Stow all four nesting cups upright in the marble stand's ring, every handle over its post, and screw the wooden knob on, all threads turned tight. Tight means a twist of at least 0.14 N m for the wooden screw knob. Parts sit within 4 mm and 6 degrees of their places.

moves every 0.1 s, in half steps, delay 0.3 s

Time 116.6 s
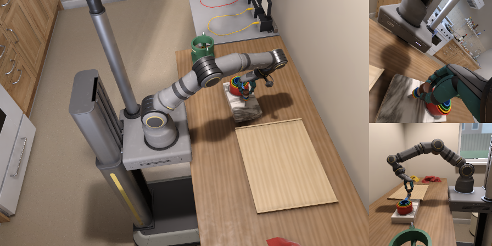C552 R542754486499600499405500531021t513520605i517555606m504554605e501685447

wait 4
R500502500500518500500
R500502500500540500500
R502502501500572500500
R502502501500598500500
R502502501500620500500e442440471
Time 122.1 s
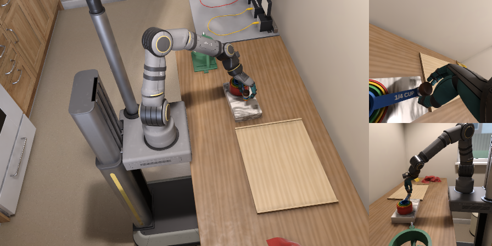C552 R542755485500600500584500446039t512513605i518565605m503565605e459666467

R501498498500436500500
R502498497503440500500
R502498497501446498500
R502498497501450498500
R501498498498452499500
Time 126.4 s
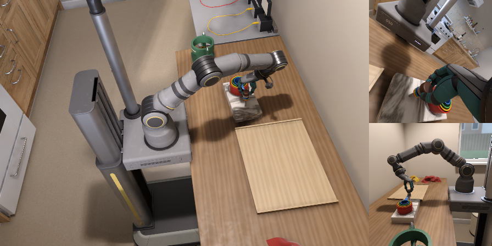C552 R542754486500600500408500539021t512522604i518557605m503555605e500684446

R501500498500642500500
R501500498500642500500
R501500498500640500500
R501500498500628500500
R500500497500616500500
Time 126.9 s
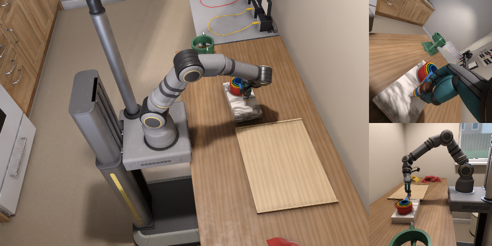C552 R542754486500600500495500600021t512522604i518556605m503555605e480667440

R501502496500598500500
R502500497498578499500
R501500498498560499500
R501500498500550500500e479496527
R501502498500548500500
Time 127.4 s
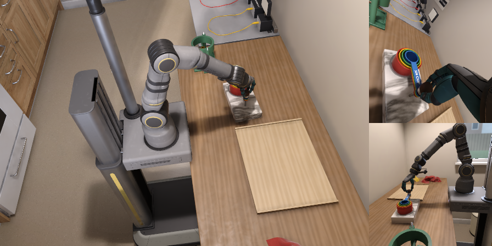C552 R542754485499600500572500569021t512522604i518557605m503555605e466661443

R501502498500548500500
R501502498500554500500
R501502498500562500500
R502500497498572499500
R502500497498576499500
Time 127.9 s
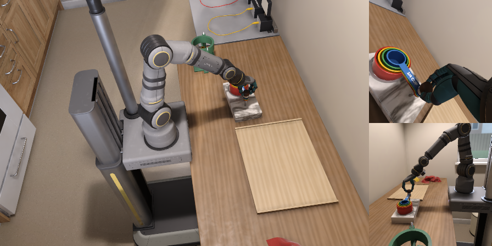C552 R542754486500600500595500531021t512523604i518557605m503555605e461661449

R502500497498594499500
R502500497498616499500
R502500497497634500500
R501502498500640500500
R501502498500642500500
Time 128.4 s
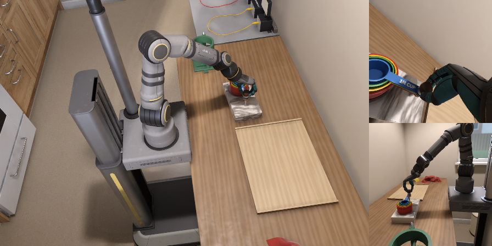C552 R542754485500600501598500481021t513522604i518557605m503555605e459662457

R500502497500642500500
R500502500500636503500
R501502498500626503500
R501502498500600503500
R500502497500572503500
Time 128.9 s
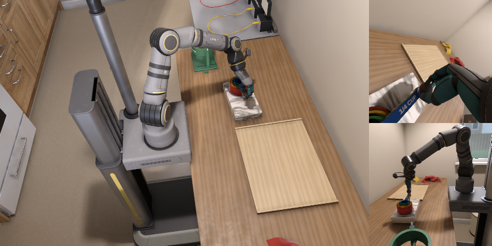C552 R542754485501600500532499405021t512521604i518556605m503554605e467674478

R498502499502542501500
R498502499502520501500
hold
R501500498502502501500
hold
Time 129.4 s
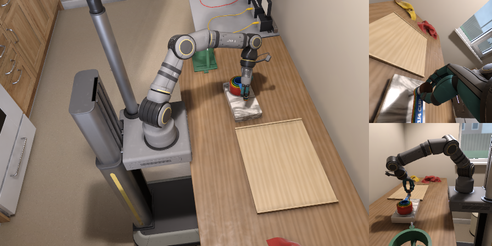C552 R542754485500600499463499407021t512522604i518556605m503555605e479686484

hold
Rt501514496i500492497m501496498
Rt501512497i500493498
R500502497500498500500t501508498i500495499m500497499
R500500497500496500500t500502500i499498500m500499500
R500500497500488500500t500499500i499500500m499500500
R501500498500476500500t500499500i500501500m500501500
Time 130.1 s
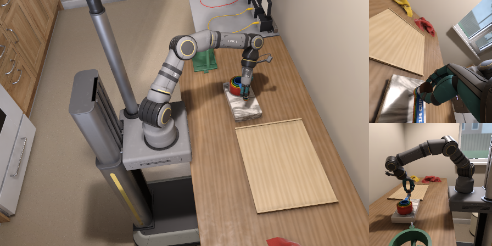C552 R542754486500600500460500408022t512522604i518557605m503555605e480686484

R500502500500458500500t500499500i500502500m500502500
R501500498500434500500t500498500i500503500m500503500
R501500498500408500500t500493500i500507500m500509500
R500498497500384500500t500494500
R500498497500366500500t500496500i500504500
